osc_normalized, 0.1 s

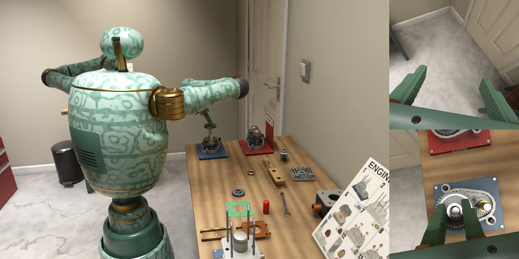R 481 -129 157, 32 -31 -90, -70 -71 -1, 23. L 483 413 306, 70 -3 -72, -4 -100 -1, 79. Base. Camera -711 -938 691, 74 56 -37, 59 -81 -6

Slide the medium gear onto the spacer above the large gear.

[0.000, 0.006, -0.015, 0.000, 0.000, 0.000, 1.00, 0.000, 0.000, 0.000, 0.000, 0.000, 0.000, -0.43, 0.000, 0.000, 0.000]
